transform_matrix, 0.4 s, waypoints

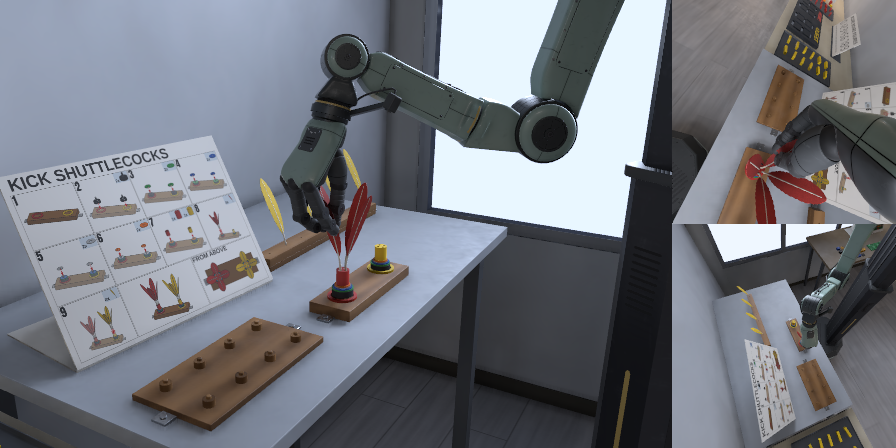R 258 414 1006, 9 -30 -95, -22 92 -31, 0, tips 20 49 148, 31 63 150, 6 64 149, -13 51 68. Base. Camera -631 946 1344, 81 -49 -31, -52 -85 1
matrix: -0.971 -0.222 0.087 0.258 -0.238 0.924 -0.299 0.414 -0.014 -0.311 -0.950 1.006; gripper: 0.000; thumb: 0.020 0.049 0.148; index: 0.031 0.063 0.150; middle: 0.006 0.064 0.149; ring: -0.013 0.051 0.068
base: 0.000 0.000 0.000

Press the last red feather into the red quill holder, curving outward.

matrix: -0.999 0.051 -0.007 0.268 0.050 0.949 -0.310 0.416 -0.009 -0.310 -0.951 1.006; thumb: 0.024 0.078 0.134; index: 0.027 0.047 0.143; middle: 0.006 0.052 0.142
base: 0.000 0.000 -0.001
